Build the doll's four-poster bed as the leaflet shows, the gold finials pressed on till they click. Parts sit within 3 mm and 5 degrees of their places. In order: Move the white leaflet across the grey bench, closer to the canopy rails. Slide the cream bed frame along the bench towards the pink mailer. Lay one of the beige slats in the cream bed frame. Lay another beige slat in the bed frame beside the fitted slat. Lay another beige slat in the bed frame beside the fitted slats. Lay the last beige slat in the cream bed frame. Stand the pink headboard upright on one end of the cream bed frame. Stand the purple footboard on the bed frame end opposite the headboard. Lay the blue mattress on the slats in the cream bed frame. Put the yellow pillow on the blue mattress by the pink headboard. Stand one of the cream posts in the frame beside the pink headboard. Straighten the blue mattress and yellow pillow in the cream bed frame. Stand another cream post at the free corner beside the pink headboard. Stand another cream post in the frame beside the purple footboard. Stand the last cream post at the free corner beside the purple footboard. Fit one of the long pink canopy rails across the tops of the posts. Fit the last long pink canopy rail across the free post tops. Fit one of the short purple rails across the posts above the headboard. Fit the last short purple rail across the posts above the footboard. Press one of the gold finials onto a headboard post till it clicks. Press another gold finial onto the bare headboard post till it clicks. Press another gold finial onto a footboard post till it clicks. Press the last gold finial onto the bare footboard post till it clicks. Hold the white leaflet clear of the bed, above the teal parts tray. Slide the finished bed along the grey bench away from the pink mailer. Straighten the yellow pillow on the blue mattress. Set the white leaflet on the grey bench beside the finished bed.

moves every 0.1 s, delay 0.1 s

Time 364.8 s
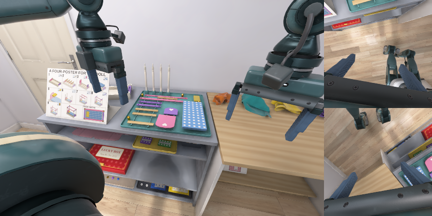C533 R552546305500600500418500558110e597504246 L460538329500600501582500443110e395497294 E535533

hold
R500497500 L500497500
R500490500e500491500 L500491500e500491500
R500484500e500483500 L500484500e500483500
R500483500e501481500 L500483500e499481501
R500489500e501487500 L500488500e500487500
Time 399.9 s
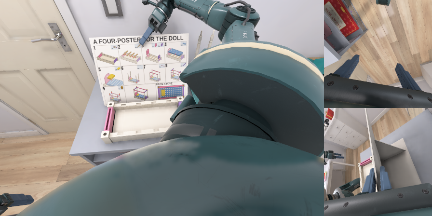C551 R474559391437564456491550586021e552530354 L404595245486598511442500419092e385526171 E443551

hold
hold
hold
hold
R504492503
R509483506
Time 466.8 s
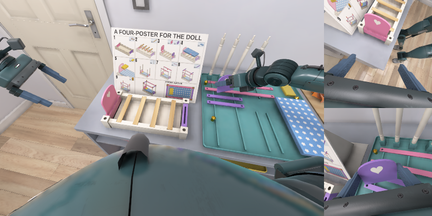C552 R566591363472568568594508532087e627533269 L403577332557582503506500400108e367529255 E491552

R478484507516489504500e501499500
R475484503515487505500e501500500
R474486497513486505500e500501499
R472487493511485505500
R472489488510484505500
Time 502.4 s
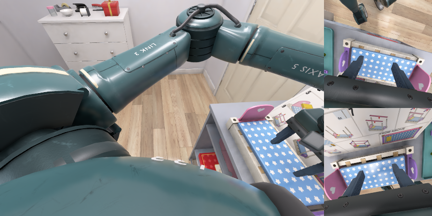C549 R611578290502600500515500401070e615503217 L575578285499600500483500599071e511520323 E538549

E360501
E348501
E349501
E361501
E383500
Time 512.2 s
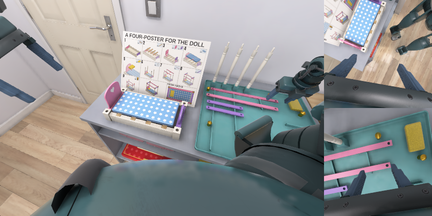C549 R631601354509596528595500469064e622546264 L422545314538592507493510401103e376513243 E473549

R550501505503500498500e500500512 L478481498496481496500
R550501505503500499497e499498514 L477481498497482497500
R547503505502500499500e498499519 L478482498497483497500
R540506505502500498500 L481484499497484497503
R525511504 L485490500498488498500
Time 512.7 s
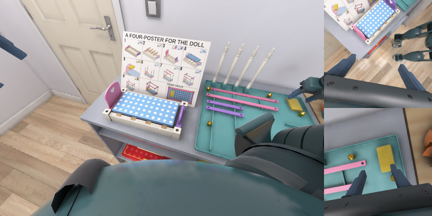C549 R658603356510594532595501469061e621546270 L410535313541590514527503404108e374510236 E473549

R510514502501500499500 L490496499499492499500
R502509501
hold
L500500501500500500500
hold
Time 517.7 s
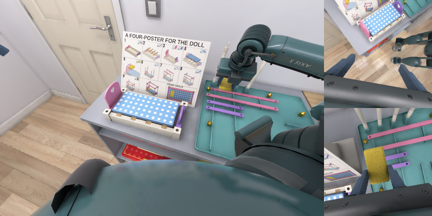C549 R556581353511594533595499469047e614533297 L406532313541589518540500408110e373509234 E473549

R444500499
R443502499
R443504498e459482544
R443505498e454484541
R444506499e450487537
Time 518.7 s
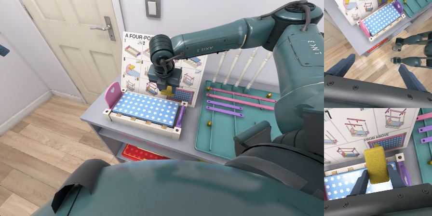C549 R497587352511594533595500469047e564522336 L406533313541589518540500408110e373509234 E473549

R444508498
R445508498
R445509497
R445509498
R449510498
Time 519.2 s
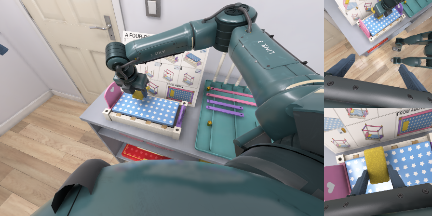C549 R467591351511594533595499469047e534524337 L406532313541589518540500408110e373509234 E473549

R456512499
R472515500
R487516500
R497510501
R500504501
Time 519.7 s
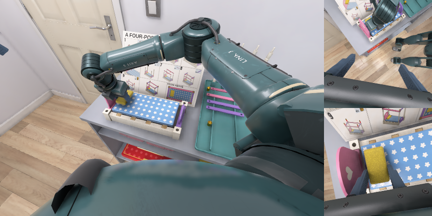C549 R454598350511594533595500469047e521529334 L406532313541589518540500408110e373509234 E473549

hold
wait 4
R501499500
hold
hold
hold
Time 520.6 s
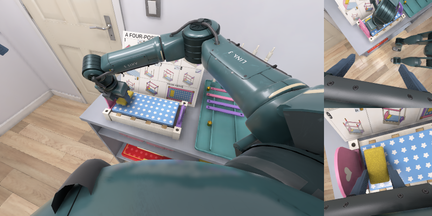C549 R454598350511594533595500469047e521529335 L406532313541589518540500408110e373509234 E473549

R499504500500499499500
R499508499501499499500
R499509499501499499500
R499507499
hold
hold
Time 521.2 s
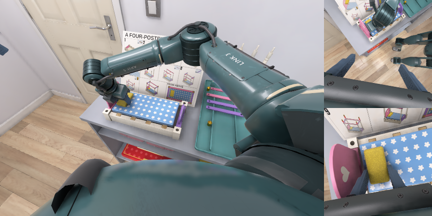C549 R454601350512593534596499471047e520531334 L406532313541589518540500408110e373509234 E473549

hold
R500502499500500500513
hold
R500501500
hold
hold
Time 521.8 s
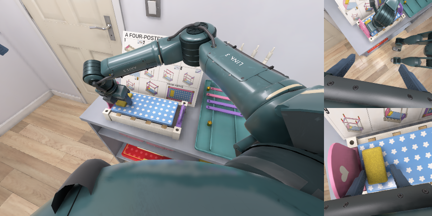C549 R454601350511593534596499471060e520531334 L406532313541589518540500408110e373509234 E473549

hold
R501491501
R504480502
R516472507499498500500
R529469513499496500500
R537468517499496500500e542477507 L501500500
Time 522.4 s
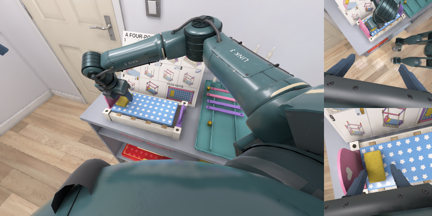C549 R459592352511593534596499473060e528525336 L406532313541589518540500408110e374509234 E473549

R540467518499495500500
R541466519499495500500
R541467518498495500500
R541467518498495499500
R542467518499495499500
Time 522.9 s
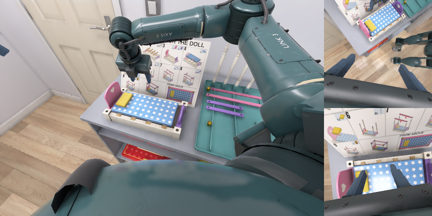C549 R480575361507594533598499482060e553516337 L406533313541589518540500408110e373509234 E473549

R541468518499495500500
R543469519499495500497
R544472520499495500500
R545474520499495499500
R547477520499495499500
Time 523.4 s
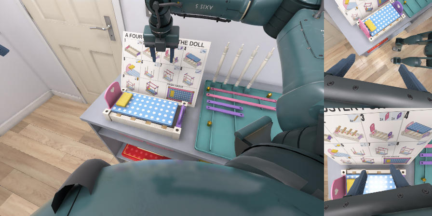C549 R503559371504595531600499492057e573514331 L406532313541589518540500408110e373509234 E473549

R548479520498494500496e530499486
R548482520498494500500e529501485
R549485522499494500496e526504486
R549489522499494500500e523506487
R550491522499494500495e519504488
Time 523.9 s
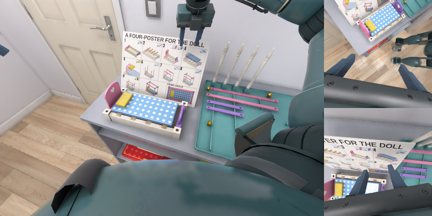C549 R526549381500596529600499502049e586515325 L406532313541589518540500408110e373509234 E473549

R551494521499494499500
R551497521499494499495
R551498522498494500500
R551498522498494500496
R548500520499494500500
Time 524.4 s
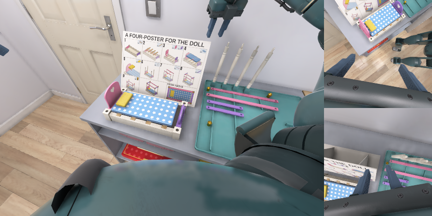C549 R556546394496596526599500514035e595518320 L406532313541589518540500408110e373509234 E473549

R543503518500494499500
R528509512500496499500
R513514506
R503510502
R501504500500500500500
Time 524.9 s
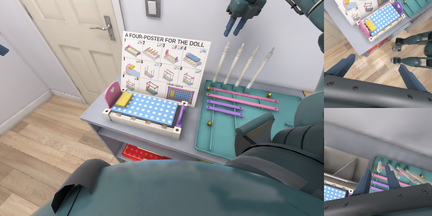C549 R571550401495597525598500521035e596520319 L406532313541589518540500408110e373509234 E473549

hold
R500500500
R499501500
R499507498
R500515495500500501500
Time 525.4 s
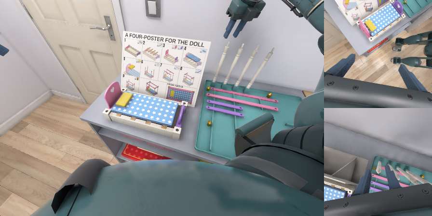C549 R571551401495597525598500521035e596520319 L406532313541589518540500408110e373509234 E473549

R500521496
R500524499
R500525500
R500524500
R500522500
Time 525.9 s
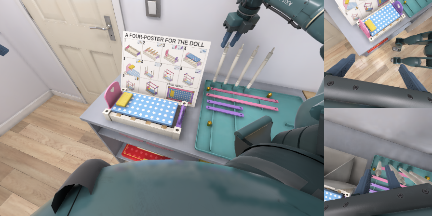C549 R571561400494597525598501521035e599524317 L406532313541589518540500408110e373509234 E473549

R500517500
R500509500
hold
R500500500
R500500500500500500465
hold
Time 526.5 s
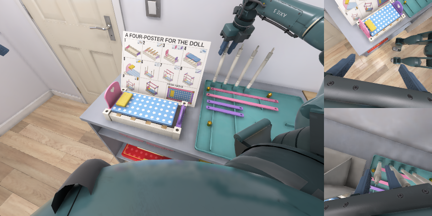C549 R571568399494597525598501521035e600526316 L406532313541589518540500408110e373509234 E473549

hold
hold
hold
hold
hold
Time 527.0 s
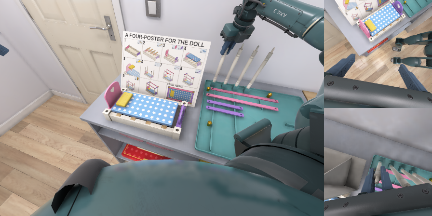C549 R571568399494597525598501521015e600526316 L406532313541589518540500408110e373509234 E473549

hold
hold
hold
R499500500
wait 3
R500489500
R500477500e498491500
R500462500e495485502
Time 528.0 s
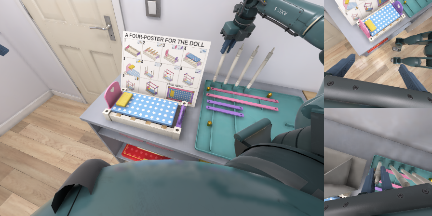C549 R571565399494597525598501521015e600525316 L406532313541589518540500408110e373509234 E473549

R500452500
R499446500
R499444500
R498444500
R496444499
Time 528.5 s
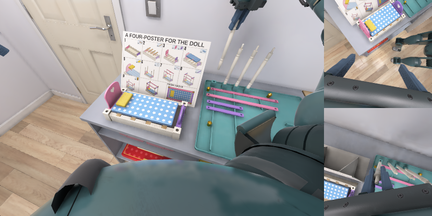C549 R571539400494597525598501521015e594517319 L406532313541589518540500408110e373509234 E473549

R492444499500499500500
R488446498
R480448496500498500500
R473452495500497499500
R464461494500495499500
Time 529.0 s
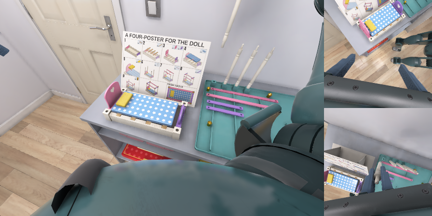C549 R564510398493597524597501524015e579501324 L406532313541589518540500408110e373509234 E473549

R455470492500494500500
R449482491500494500500
R446492491500494500500
R444501491500493500500
R443506490500493500500
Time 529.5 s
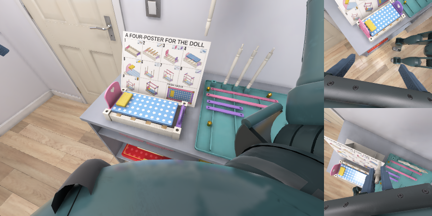C549 R535499393491597524593500536015e562492326 L406532313541589518540500408110e373509234 E473549

R445511490500493500500
R446514490500493501500
R447518491500493501500e487504505
R448520491500494500500
R449524491500494500500
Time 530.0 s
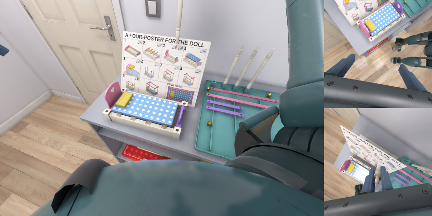C549 R509506388489597523589500546015e556494328 L406532313541589518540500408110e373509234 E473549

R450526491500494500500
R452529491500494500500
R453531491500494501500
R455532492500494501500
R456534492500494500500
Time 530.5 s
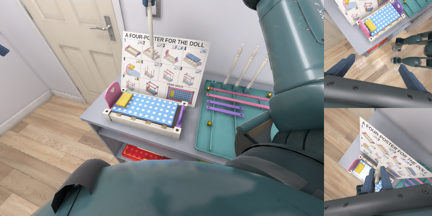C549 R483521383486597521583500555015e546499331 L406533313541589518540500408110e373509234 E473549

R456535492500495500500
R456535492500495500500
R456535491500494500500
R457535492500494500500
R460534493500495500500
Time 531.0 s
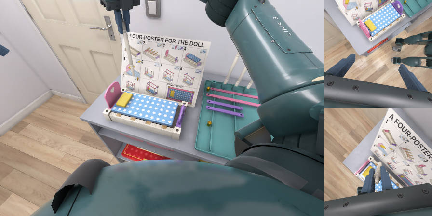C549 R459540379485597519577500564015e532507333 L406533313541589518540500408110e373509234 E473549

R466532494500496500500
R479527496
R491521498
R498511499
R500503500
